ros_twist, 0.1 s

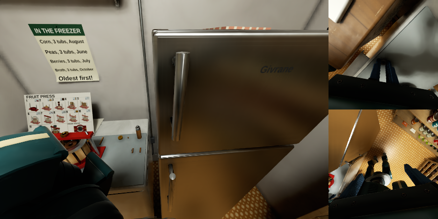R 282 -177 516, 0 1 -100, -9 -100 -1, 110. L -116 735 24, 0 0 -100, 35 94 0, 15. Base. Head 34 34. Camera 103 50 586, 69 47 -55, 56 -83 0

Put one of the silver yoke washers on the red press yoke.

right_twist: {linear: {x: 0.000, y: 0.000, z: 0.000}, angular: {x: 0.00, y: 0.00, z: 0.00}}
right_gripper: {position: 0.110}
left_twist: {linear: {x: 0.000, y: -0.001, z: 0.080}, angular: {x: 0.00, y: 0.00, z: 0.00}}
left_gripper: {position: 0.000}
cmd_vel: {linear: {x: 0.000, y: 0.000}, angular: {z: 0.00}}
head: {pan: 0.00, tilt: 0.00}
